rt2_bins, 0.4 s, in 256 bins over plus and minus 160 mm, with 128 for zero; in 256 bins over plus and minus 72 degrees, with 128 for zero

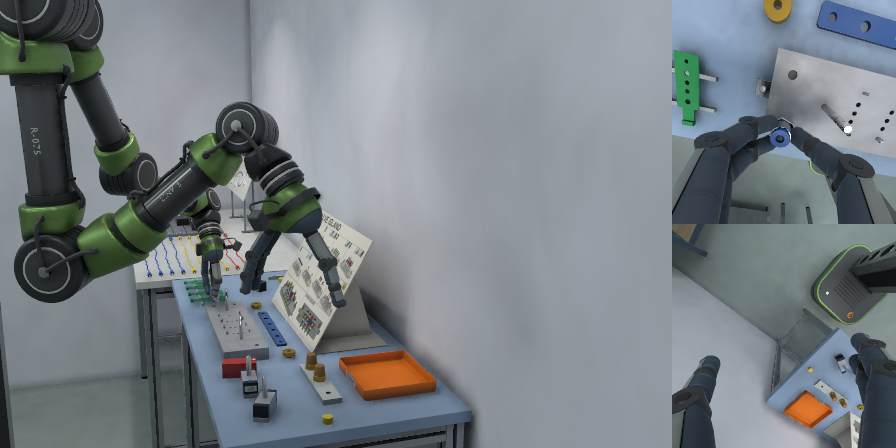R 400 -360 1147, 0 0 -100, -70 71 0, 126, tips 0 -75 146, 12 74 147, -12 74 147. L 395 557 876, 1 0 -100, 14 -99 0, 10, tips 0 13 145, 12 -15 146, -12 -14 146. Base. Camera 175 -1329 1453, 28 94 -21, 96 -29 0

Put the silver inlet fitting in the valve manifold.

0 128 128 128 128 128 128 0 128 128 128 128 128 128 128 128 128 128 127 127 130 128 128 255 128 128 128 128 128 128 128 128 128 128 128 128
